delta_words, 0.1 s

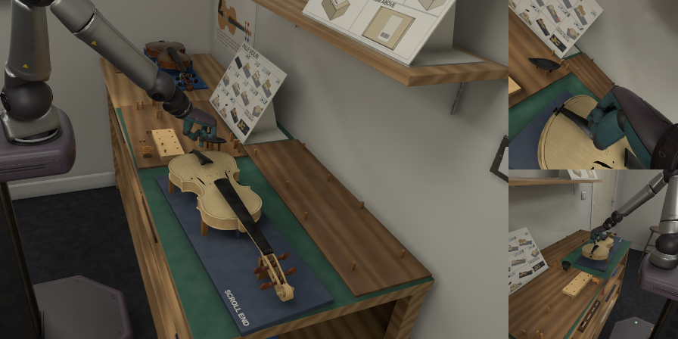R -107 616 1146, 6 100 2, 83 -7 55, 0, tips 22 44 82, 17 47 124, 6 44 76, -10 40 68, -22 39 60. Base. Camera 775, 4 52 86, 100 -8 0

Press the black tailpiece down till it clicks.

R right 1 down 4 near 2 tipaway 3 cw 2 tipright 3t500501499i500501500m500500499r500500498l500500499 B500500500
